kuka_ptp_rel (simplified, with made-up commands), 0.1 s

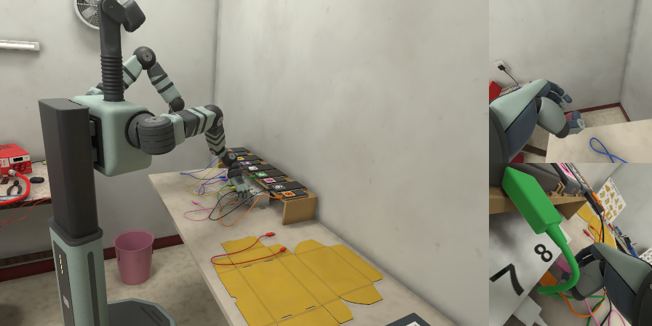R joints 99 -12 18 67 67 -34 88, 501 -219 22, 4 -9 -100, -32 -94 7, 5, tips 15 26 91, 15 50 92, 6 38 52, -8 37 47. L joints 138 -1 22 114 57 -2 101, 525 257 204, 50 0 -87, 0 -100 0, 11, tips 15 -23 90, 15 -56 92, 5 -37 62, -9 -34 55. Torso joints 753. Base. Camera -462 -1015 647, 72 61 -33, 66 -75 8

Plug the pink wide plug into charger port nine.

R: PTP_REL {A1 -0.21, A2 -0.08, A3 -0.28, A4 -0.51, A5 -0.05, A6 -0.21, A7 -0.28}
R: GRIP(0.0)
L: GRIP(11.4)
